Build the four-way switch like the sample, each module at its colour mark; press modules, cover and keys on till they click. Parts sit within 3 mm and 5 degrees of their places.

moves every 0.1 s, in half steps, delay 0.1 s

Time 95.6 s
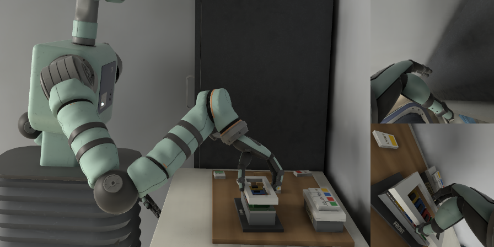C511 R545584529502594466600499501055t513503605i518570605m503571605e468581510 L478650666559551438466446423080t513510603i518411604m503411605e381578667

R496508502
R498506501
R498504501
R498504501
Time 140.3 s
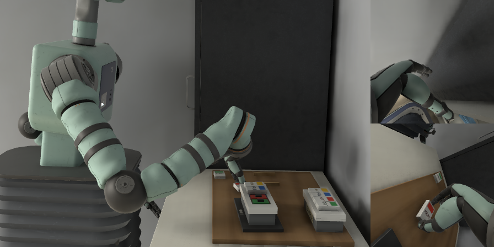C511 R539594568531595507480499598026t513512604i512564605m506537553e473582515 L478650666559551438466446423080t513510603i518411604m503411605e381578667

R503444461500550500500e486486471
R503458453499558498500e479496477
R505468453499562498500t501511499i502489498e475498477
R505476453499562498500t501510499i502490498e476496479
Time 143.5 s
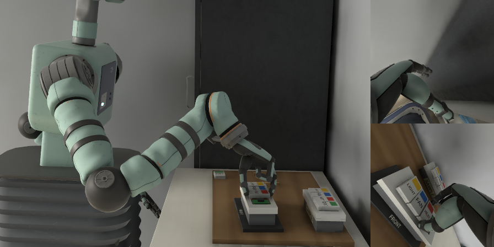C511 R545585525502594466600499503026t513512605i512564606m506538553e466577504 L478650666559551438466446423080t513510603i518411604m503411605e381578667

R498508501t501513498i502487497
R498508501503500501500t501515498i502485497
Rt502516497i502483496
Rt503518497i503481496
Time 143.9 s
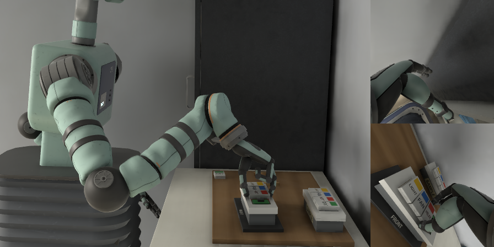C511 R545586525502594467600499503026t511512604i512564605m506538553e465578505 L478650666559551438466446423080t513510603i518411604m503411605e381578667

Rt504520496i504479495
Rt503515498i503484497
R498502501t501505500i501495500
R499498503t499499500i499500500
Rt499498500i499501500
R498496501t500498500i500502500
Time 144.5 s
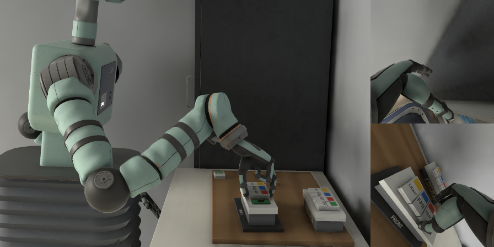C511 R545586525502594467600499503028t510510604i511565605m506538553e465578505 L478650666559551438466446423080t513510603i518411604m503411605e381578667

R497484504t500498500i500503500
R496474509500496500500t500495500i500507500m500500501
R492474529500484500500t501490500i500511500m500499505
R487482549500472500500t502490500i501511500m500498506
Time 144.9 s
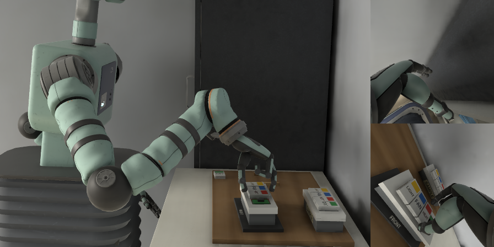C511 R544583527503594467600499506034t510507604i511570606m506538553e466577504 L478650666559551438466446423080t513510603i518411604m503411605e381578667

R484490557500466500500t502494500m500499506
R485494559500464500500m500500505
R483496560500464500500
R483496560502464499500e504508512
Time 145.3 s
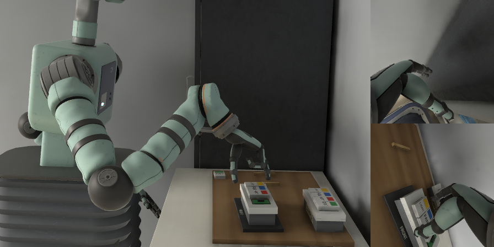C511 R542581539511594469595499531045t512500604i512579606m506536561e467577505 L478650666559551438466446423080t513510603i518411604m503411605e381578667

R485496559501464502500m500500501e506510512
R485496559501466502500
R485496559500466500500
R485498559502464499500
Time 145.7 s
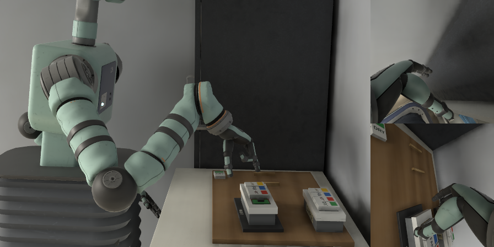C511 R539581552518594473584500555045t513500604i512579606m506536562e468578507 L478650666559551438466446423080t513510603i518411604m503411605e381578667

R485498559503464501500
R485498559501464502500
R484500557500466500500e513508521
R484500557500464500500e513512525
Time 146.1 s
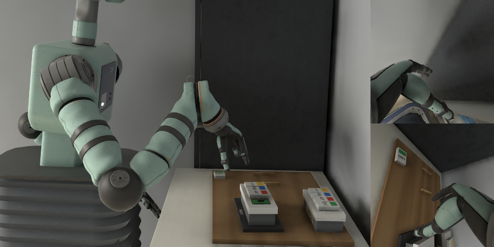C511 R535581567526595480563500577045t513500604i512579606m506536562e472579511 L478650666559551438466446423080t513510603i518411604m503411605e381578667

R485500559500464500500
R485500559501466502500
R485500559503466501500
R484502557502464499500
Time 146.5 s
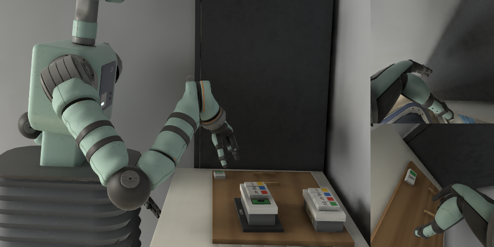C511 R533582580530595487541500591045t513500604i512579606m506536562e476580516 L478650666559551438466446423080t513510603i518411604m503411605e381578667

R484504557500464500500e519508529
R486504556500464500500e519508533
R487506558500466500500e519506533
R486508556500466500500e518504531
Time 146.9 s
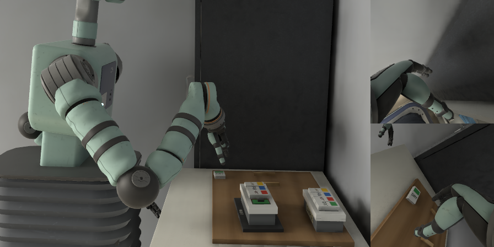C511 R530584591532595495517500598045t513500604i512579606m506536562e479581521 L478650666559551438466446423080t513510603i518411604m503411605e381578667

R486510547501472502500e512506528
R489510537501478502500e507508523
R493510521500486500500
R496508511500494500500
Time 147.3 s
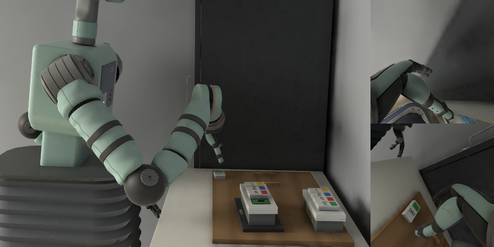C511 R528587601532595501498500600045t513500604i512579606m506536562e482582527 L478650666559551438466446423080t513510603i518411604m503411605e381578667

R497502504502498499500
hold
R498498501
hold
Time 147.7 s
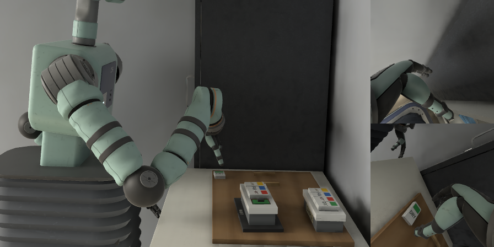C511 R528588602532595502496499600045t513500604i512579606m506536562e482584528 L478650666559551438466446423080t513510603i518411604m503411605e381578667

R498500501t500503500i500498500
R497510499t500505500i500496500
R497522499t500505500
R497528499t500505500i500496500
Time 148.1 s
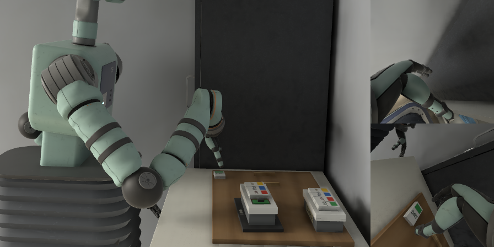C511 R528590602532595502496499600041t513503604i512576606m506536562e481584528 L478650666559551438466446423080t513510603i518411604m503411605e381578667

R497528499498500501500t500505500i500496500
R498524501i500496500
R498518501t500504500i500496500
R498510501t500503500i500496500
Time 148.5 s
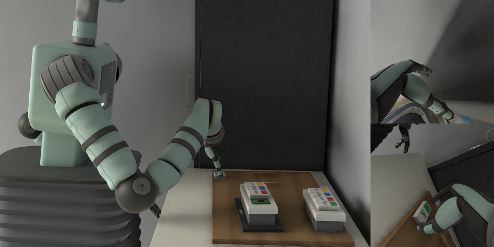C511 R528596602531595501496500600033t512508604i512572605m506536562e477587529 L478650666559551438466446423080t513510603i518411604m503411605e381578667

R498506501t500504500i500496500
Rt500504500i500496500
Rt500504500i500495500
Rt500504500i500495500
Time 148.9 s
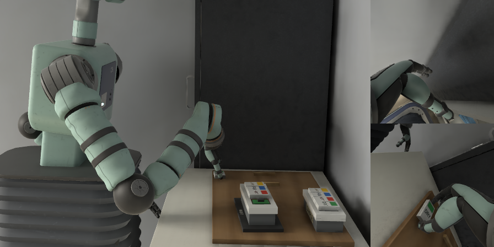C511 R528598602531595501496500600026t512512604i512566606m506536562e476588529 L478650666559551438466446423080t513510603i518411604m503411605e381578667

Rt501500500i500499500
Rt501508499i501492499m500500499
Rt501515498i502485498m500500497
Rt501520496i502481496
Ri502482496m500500497
R497496499t501521496i502480495m500500497
R499484498e504498503
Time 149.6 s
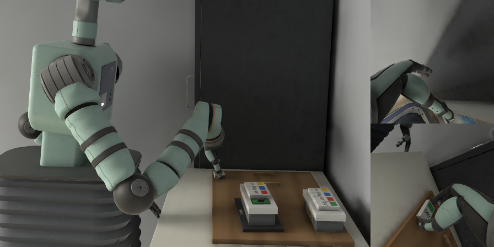C511 R528598602531595501496500600024t513514604i512565605m506536559e476588529 L478650666559551438466446423080t513510603i518411604m503411605e381578667

R500468496500504500500t501517497i502483497m500500497
R503454479500514500500t501512498i502489498
R506448459500522500500t501510499i502491499m500500497
R510454445500530500500
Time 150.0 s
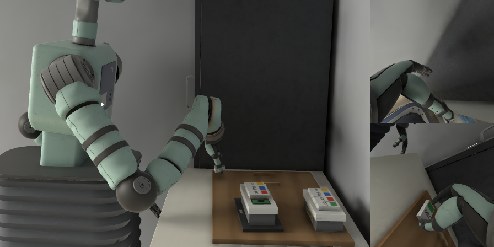C511 R528592599532595500501500600024t512513604i512564605m506536556e478586527 L478650666559551438466446423080t513510603i518411604m503411605e381578667

R511462438499536498500m500501498e493484463
R512472436499536498500e486488464
R512478436500536500500t501511498i501489498m500501499e484488463
R512480436500536500500t501510499i501490499e483488466
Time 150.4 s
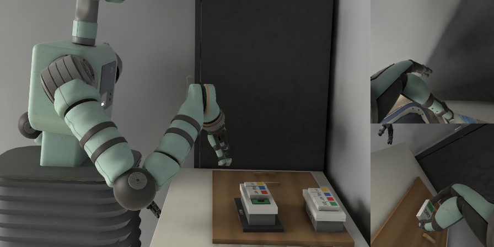C511 R531584586531595492526500597025t513513605i513565605m506537553e477582519 L478650666559551438466446423080t513510603i518411604m503411605e381578667

R512482436497536499500e484488468
R510486436497536499500i500491499
R513488437498536501500
R513488437500536500500
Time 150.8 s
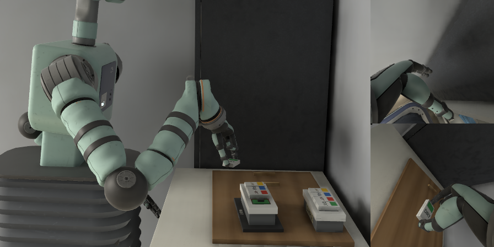C511 R534581571528595484551500586025t513513605i513565606m506538553e473579512 L478650666559551438466446423080t513510603i518411604m503411605e381578667

R512490436499536498500e482492478
R512490436497536499500e484494481
R513492437497536499500t500511498i501489498
R513494437498538501500t501513498i502487498
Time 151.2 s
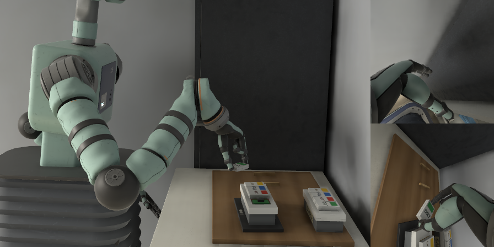C511 R537579555521595476575500566025t513513605i512565606m506538553e469576505 L478650666559551438466446423080t513510603i518411604m503411605e381578667

R512494436498538501500t500510499i501490499
R513494437499536498500e489492488
R513496437499536498500e489496492
R512498436498536501500t501512498i501488498e493494490
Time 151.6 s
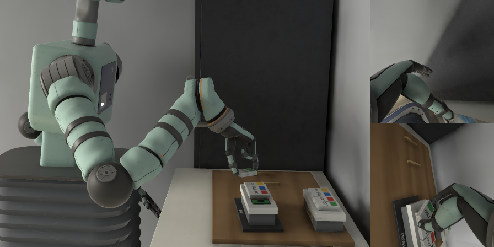C511 R540578540514595471590500543025t512513605i512565606m506538553e466574502 L478650666559551438466446423080t513510603i518411604m503411605e381578667

R512498436498536501500t501514497i501486497e495492491
R515500436497536499500t501516497i502484497e496494493
R514500439497536499500t501518496i502483496e497494495
R510504448497530499500t502520496i503481496e498498496
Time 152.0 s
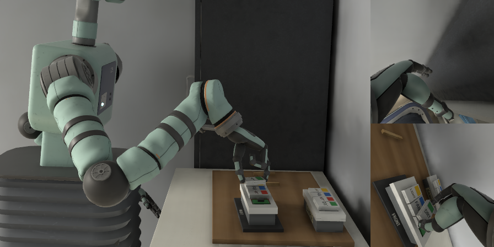C511 R543579527506594468598501520025t513513604i512564605m506538553e465573500 L478650666559551438466446423080t513510603i518411604m503411605e381578667

R507506461497522499500t502521496i503480496e497500499
R503508476500514500500t501518497i502483497
R500506491500506500500t501512498i501489498
R498502501t501509499i500491499
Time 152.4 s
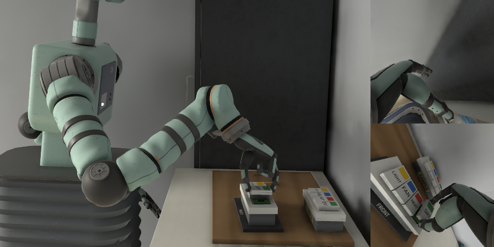C511 R544581518500594467600501502025t513514604i514565606m506538553e465573500 L478650666559551438466446423080t513510603i518411604m503411605e381578667

R499498503
hold
hold
R498498501501498497500
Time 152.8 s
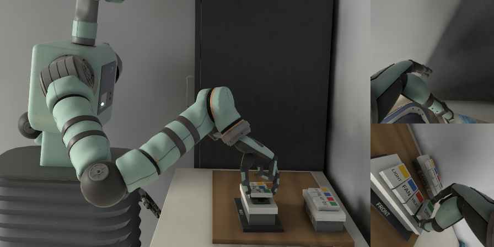C511 R544582518499594467600501501025t513513605i513565606m506538553e464573500 L478650666559551438466446423080t513510603i518411604m503411605e381578667

R499502498503498496500
R497504499503498496500
R498506501
R499506503
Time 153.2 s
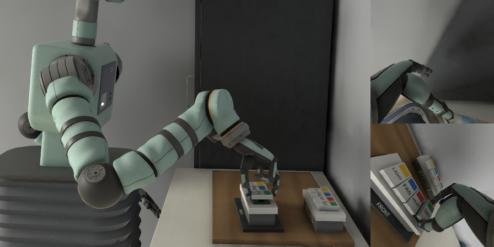C511 R544583517502595468600499503025t513513605i513565606m506538553e463574500 L478650666559551438466446423080t513510603i518411604m503411605e381578667

R499506503
R499508503
R498508501
R498508501
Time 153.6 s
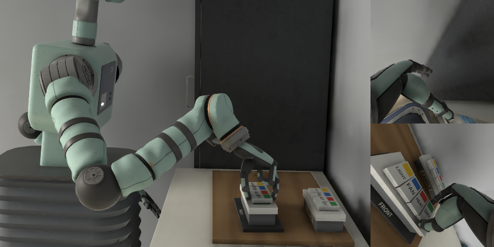C511 R545585517502595468600499503025t513513605i513565606m506538553e462575500 L478650666559551438466446423080t513510603i518411604m503411605e381578667

R498508501501500502500t501512498i501488498
Rt502514498i501486498
Rt503515498i502484497
Rt503517497i502482496
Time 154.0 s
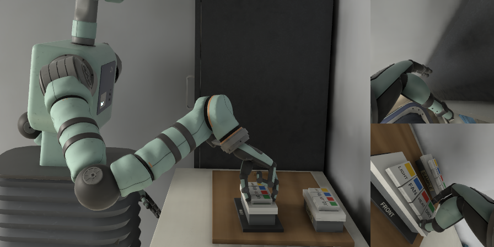C511 R544586518502595468600499503025t511514604i512565605m506538553e461575500 L478650666559551438466446423080t513510603i518411604m503411605e381578667

Rt504519496i503480495
Rt503515497i502484497
R500502500t501505500i501495500
R498498501t500499500i500501500
R498496501t500499500i500502500
R498494501t500498500i500502500
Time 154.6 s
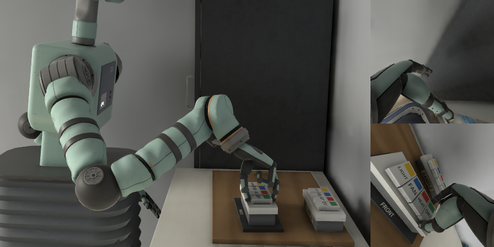C511 R544586518501595468600500503027t511512604i512567605m506538553e462575500 L478650666559551438466446423080t513510603i518411604m503411605e381578667

R499484503t500498500i500502500
R498470501t500495500i500505500m500500501
R495454494505500497500t501493500i501507500m500499505
R493440486512502496500
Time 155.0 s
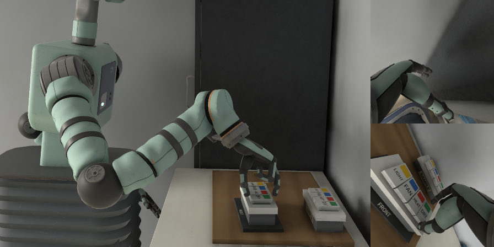C511 R544580517502595470600499503034t511508604i512572605m506537554e463573499 L478650666559551438466446423080t513510603i518411604m503411605e381578667

R486440473520504495500m500500505
R484448463528504493500m500500505e478488482
R482460460529504492500e473498487
R481470458529504492500m500500503e470502490
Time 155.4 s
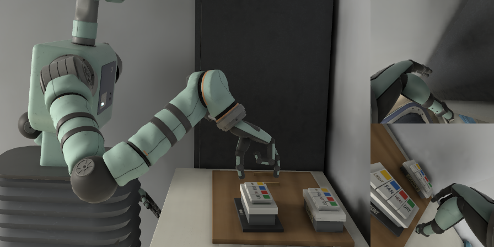C511 R542570511506599486600494500038t512504604i513574605m506537560e460569496 L478650666559551438466446423080t513510603i518411604m503411605e381578667

R481476458529504492500e470506493
R482478460529506492500e471510497
R482484460529506490500
R482486460529504490500
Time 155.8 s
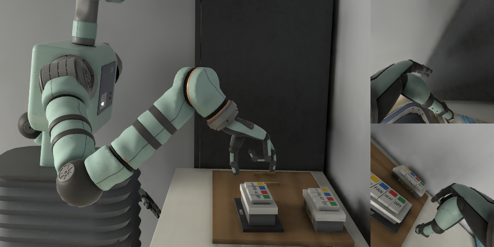C511 R538566502512599508599488494039t512504604i513574605m506537562e454571494 L478650666559551438466446423080t513510603i518411604m503411605e381578667

R484490468525504492500
R488492477517504494500
R493494486509502495500
R497496495505502497500
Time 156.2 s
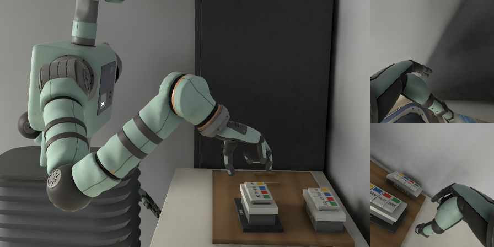C511 R535564496519595525598483489039t512504604i513574605m506537562e449573495 L478650666559551438466446423080t513510603i518411604m503411605e381578667

hold
R498498501
hold
hold
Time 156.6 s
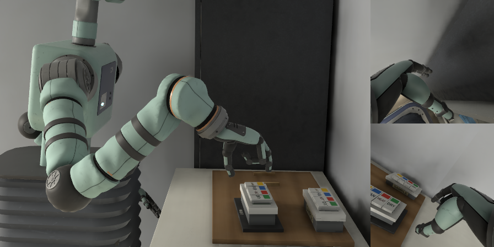C511 R535564495519595526598483489039t512504604i513574605m506537562e449574495 L478650666559551438466446423080t513510603i518411604m503411605e381578667

R499496503
hold
hold
hold
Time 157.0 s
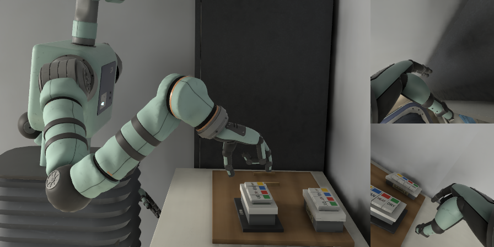C511 R535564495519595526598483489039t512504604i513574605m506537562e449573495 L478650666559551438466446423080t513510603i518411604m503411605e381578667

hold
hold
hold
hold
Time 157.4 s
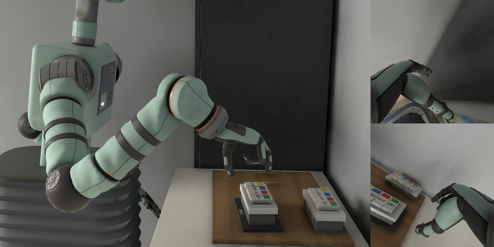C511 R535564495519595526598483489039t512504604i513574605m506537562e449573495 L478650666559551438466446423080t513510603i518411604m503411605e381578667

done
